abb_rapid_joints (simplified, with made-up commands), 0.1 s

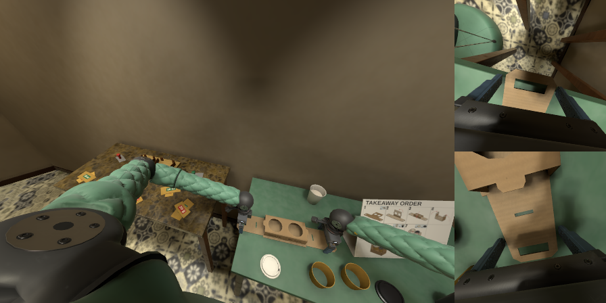R joints 67 46 -107 100 -115 60 -42, 669 -250 12, 0 0 -100, 97 25 0, 110. L joints 49 46 -91 111 51 -73 -3, 559 165 12, 0 0 -100, 97 26 0, 110. Torso joints 925. Base. Camera 140 40 876, 69 36 -63, 47 -89 0
T_ROB_R: MoveAbsJ [66.6,46.5,-107.3,99.5,-115.1,60.2,-42.2], v10, fine, tool0;
T_ROB_R: g_MoveTo 109.7;
T_ROB_L: MoveAbsJ [49.2,45.8,-91.4,111.3,50.7,-73.1,-2.9], v10, fine, tool0;
T_ROB_L: g_MoveTo 109.7;
Set_torso [925.2];
Set_base [0.0,0.0,0.0];

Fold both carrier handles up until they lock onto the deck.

T_ROB_R: MoveAbsJ [66.5,46.4,-107.3,99.4,-115.0,60.1,-42.3], v10, fine, tool0;
T_ROB_R: g_MoveTo 69.7;
T_ROB_L: MoveAbsJ [49.3,45.6,-91.5,111.1,50.9,-73.5,-2.9], v10, fine, tool0;
T_ROB_L: g_MoveTo 69.7;
Set_base [0.0,0.1,0.0];
